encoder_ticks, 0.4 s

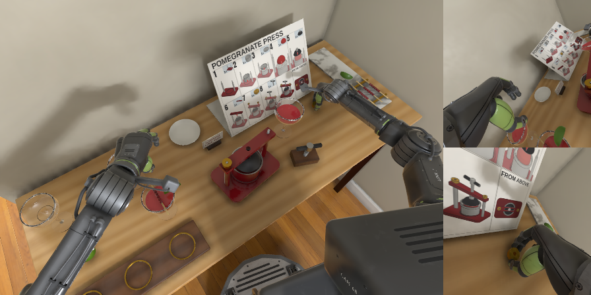R joints 61 40 -66 57 39 -58 56, 655 -398 19, 1 0 -100, 85 -52 0, 23, tips 15 26 124, 23 64 126, 7 63 125, -10 40 61, -21 40 55. L joints 109 79 -93 126 73 -53 36, 471 261 307, 30 -10 -95, -89 32 -31, 44, tips 15 -18 124, 24 -77 125, 7 -76 125, -10 -41 66, -21 -40 59. Torso joints 458. Base. Camera 96 190 915, 48 -15 -87, -33 -94 -2
2747,2501,1299,2694,2492,1392,2687,23,15,26,124,23,64,126,7,63,125,-10,40,61,-21,40,55,3292,2950,993,3482,2880,1446,2454,44,15,-18,124,24,-77,125,7,-76,125,-10,-41,66,-21,-40,59,458,0,0,2048

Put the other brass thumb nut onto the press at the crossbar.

2768,2530,1315,2750,2517,1354,2658,8,16,38,121,22,59,124,7,57,123,-10,41,58,-21,41,52,3292,2951,993,3483,2880,1446,2454,44,15,-18,124,24,-77,125,7,-77,125,-10,-40,66,-21,-40,60,458,0,0,2048
